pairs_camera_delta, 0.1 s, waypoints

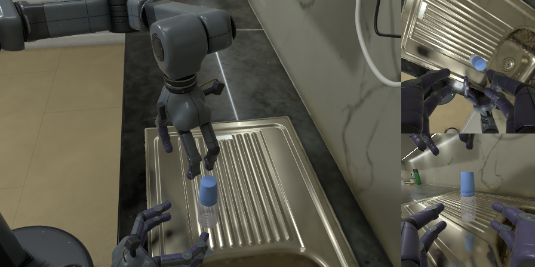R -41 215 845, 69 -42 59, 72 47 -51, 99, tips 22 -59 176, 22 59 176, -22 59 176, -22 -60 176. L -27 46 798, 5 75 65, 54 53 -65, 75, tips 22 47 176, 22 -47 176, -22 -47 176, -22 47 176. Camera 785, 0 -74 -68

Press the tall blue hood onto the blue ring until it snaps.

R: position x=-15 y=+3 z=-18 rotation rx=+0.1 ry=-0.2 rz=-0.3 grip=+1 thumb thumb_x=+0 thumb_y=+0 thumb_z=+0 index index_x=+0 index_y=+0 index_z=+0 middle middle_x=+0 middle_y=+0 middle_z=+0 ring ring_x=+0 ring_y=+0 ring_z=+0 | L: position x=-10 y=-4 z=+2 rotation rx=+0.3 ry=-0.2 rz=+0.5 grip=-1 thumb thumb_x=+0 thumb_y=+0 thumb_z=-1 index index_x=+0 index_y=+0 index_z=+0 middle middle_x=+0 middle_y=+0 middle_z=-1 ring ring_x=+0 ring_y=+0 ring_z=+0
